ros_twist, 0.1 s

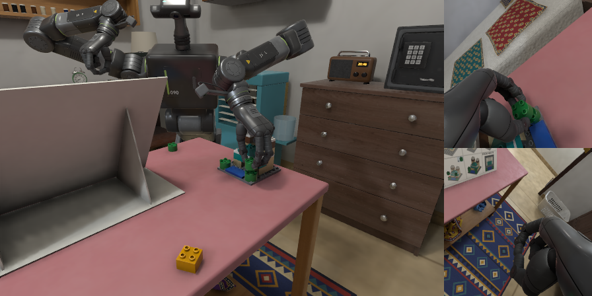R 357 -240 233, 0 0 -100, 87 -50 0, 0, tips 18 42 104, 22 51 106, 7 44 63, -10 43 56, -22 41 51. L 644 253 61, 1 0 -100, -73 -69 0, 23, tips 15 -28 124, 24 -66 126, 5 -66 125, -11 -43 56, -22 -42 51. Base. Camera 1223 198 317, -93 -3 -36, -3 100 0

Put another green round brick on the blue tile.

right_twist: {linear: {x: 0.000, y: 0.000, z: 0.000}, angular: {x: 0.00, y: 0.00, z: 0.00}}
right_gripper: {position: 0.000}
right_thumb: {thumb_x: 0.000, thumb_y: 0.000, thumb_z: 0.000}
right_index: {index_x: 0.000, index_y: 0.000, index_z: 0.000}
right_middle: {middle_x: 0.000, middle_y: -0.008, middle_z: 0.031}
right_ring: {ring_x: 0.000, ring_y: 0.002, ring_z: 0.016}
right_little: {little_x: 0.000, little_y: 0.000, little_z: 0.000}
left_twist: {linear: {x: 0.000, y: 0.000, z: 0.000}, angular: {x: 0.00, y: 0.00, z: 0.00}}
left_gripper: {position: 0.009}
left_thumb: {thumb_x: 0.000, thumb_y: 0.000, thumb_z: 0.000}
left_index: {index_x: 0.000, index_y: 0.000, index_z: 0.000}
left_middle: {middle_x: 0.000, middle_y: 0.000, middle_z: 0.000}
left_ring: {ring_x: 0.000, ring_y: 0.000, ring_z: 0.000}
left_little: {little_x: 0.000, little_y: 0.000, little_z: 0.000}
cmd_vel: {linear: {x: 0.000, y: 0.000}, angular: {z: 0.00}}
